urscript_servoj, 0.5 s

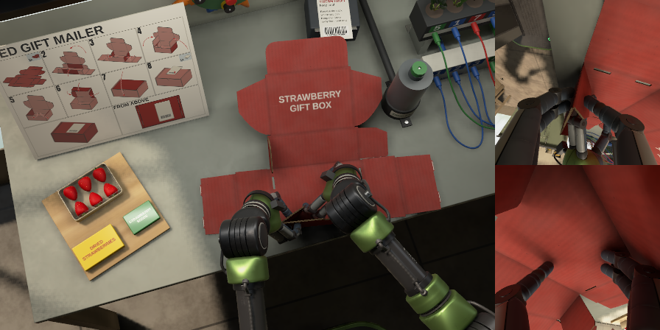R joints -26 2 96 -31 -71 -100, 528 -38 822, 19 25 -95, -73 69 4, 69, tips 0 -44 145, 12 42 146, -12 42 147. L joints -9 -4 106 20 -64 -161, 476 50 859, -11 -50 -86, 99 -2 -12, 13, tips 0 16 143, 12 -11 145, -12 -16 145. Torso joints 658. Base. Camera 231 211 2168, 29 -8 -95, -27 -96 0
servoj([-0.4540, 0.0348, 1.6747, -0.5429, -1.2329, -1.7504]) # right
rq_move(114) # right
set_thumb([0.000, -0.044, 0.145]) # right
set_index([0.012, 0.042, 0.146]) # right
set_middle([-0.012, 0.042, 0.147]) # right
servoj([-0.1625, -0.0643, 1.8502, 0.3436, -1.1193, -2.8161]) # left
rq_move(229) # left
set_thumb([0.000, 0.016, 0.143]) # left
set_index([0.012, -0.011, 0.145]) # left
set_middle([-0.012, -0.016, 0.145]) # left
set_torso([0.658])
set_base([0.000, 0.000, 0.0000])

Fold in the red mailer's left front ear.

servoj([-0.4579, 0.0439, 1.6402, -0.5516, -1.2321, -1.7228]) # right
rq_move(115) # right
set_thumb([0.000, -0.045, 0.146]) # right
set_index([0.012, 0.040, 0.147]) # right
set_middle([-0.012, 0.042, 0.148]) # right
servoj([-0.1720, -0.1005, 1.8719, 0.2943, -1.0469, -2.7310]) # left
rq_move(225) # left
set_thumb([0.000, 0.018, 0.144]) # left
set_index([0.012, -0.013, 0.144]) # left
set_middle([-0.012, -0.018, 0.146]) # left
set_base([0.000, 0.000, -0.0002])
